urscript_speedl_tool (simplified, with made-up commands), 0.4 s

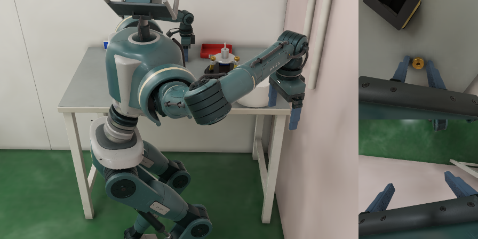R 275 662 971, 0 100 0, -29 0 96, 110. L 16 959 1930, -1 100 0, 2 0 100, 37. Base. Camera 977, -1 57 82, 100 2 0

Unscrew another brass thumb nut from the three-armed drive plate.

right: speedl(in_tool([0.000, 0.000, 0.000, 0.00, 0.00, 0.00]), a=5)
right: rq_move(0)
left: speedl(in_tool([-0.030, -0.047, -0.109, 0.00, 0.00, 0.66]), a=5)
left: rq_move(169)
set_base([0.000, 0.000, 0.000])
